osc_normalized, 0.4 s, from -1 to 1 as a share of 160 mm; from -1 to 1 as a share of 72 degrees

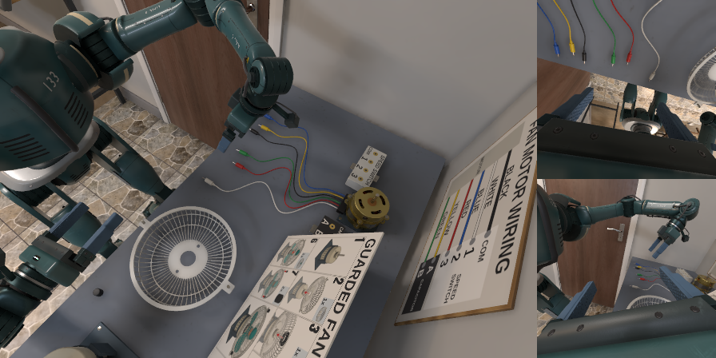R 364 -92 186, -10 99 -7, 90 12 41, 110. L 461 234 173, -40 -1 -92, 2 -100 0, 110. Base. Camera 738 -115 687, -24 46 -86, 85 52 4

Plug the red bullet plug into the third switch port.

[0.000, 0.000, 0.000, 0.000, 0.000, 0.000, -1.00, 0.000, 0.001, -0.080, 0.000, 0.000, 0.000, -0.27, 0.000, 0.000, 0.000]
